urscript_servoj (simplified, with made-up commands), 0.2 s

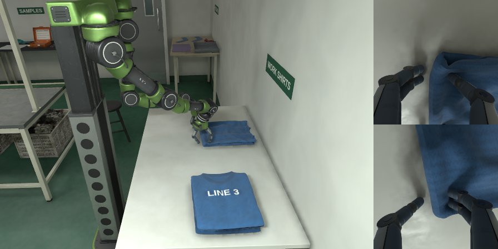R joints -39 37 34 19 -96 37, 485 140 22, 16 0 -99, 99 0 16, 46, tips 0 -32 145, 12 31 147, -12 31 146. L joints 19 -10 95 22 -39 150, 479 321 23, 15 0 -99, 99 0 15, 46, tips 0 32 146, 12 -30 147, -12 -31 146. Torso joints 736. Base. Camera 374 -1268 927, 1 87 -49, 100 -2 -3
right: servoj([-0.6876, 0.6472, 0.5920, 0.3329, -1.6677, 0.6477])
right: rq_move(162)
right: set_thumb([0.000, -0.032, 0.145])
right: set_index([0.012, 0.031, 0.147])
right: set_middle([-0.012, 0.031, 0.146])
left: servoj([0.3252, -0.1771, 1.6575, 0.3881, -0.6892, 2.6152])
left: rq_move(162)
left: set_thumb([0.000, 0.032, 0.146])
left: set_index([0.012, -0.030, 0.147])
left: set_middle([-0.012, -0.031, 0.146])
set_torso([0.736])
set_base([0.000, 0.000, 0.0000])

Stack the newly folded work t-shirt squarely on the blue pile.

right: servoj([-0.6873, 0.6489, 0.5872, 0.3334, -1.6652, 0.6467])
right: rq_move(175)
right: set_thumb([0.000, -0.027, 0.145])
right: set_index([0.012, 0.025, 0.146])
right: set_middle([-0.012, 0.026, 0.147])
left: rq_move(174)
left: set_thumb([0.000, 0.027, 0.146])
left: set_index([0.012, -0.025, 0.147])
left: set_middle([-0.012, -0.026, 0.146])
